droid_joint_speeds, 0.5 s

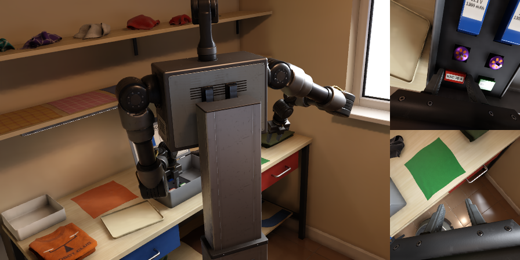R joints 0 62 -11 113 -62 -38 100, 428 -469 984, 43 0 -90, 0 -100 0, 46. L joints 3 -5 -18 93 -28 -98 71, 393 92 848, 0 0 -100, 42 -91 0, 50. Torso joints 938. Base. Camera -1118 421 1746, 89 -27 -36, -32 -95 -7

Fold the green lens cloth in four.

[0.00, 0.00, 0.00, 0.00, 0.00, 0.00, 0.00, 0.58, -0.03, -0.10, 0.09, 0.22, 0.00, -0.23, -0.11, 0.54, 0.000, 0.000, 0.000, 0.000]
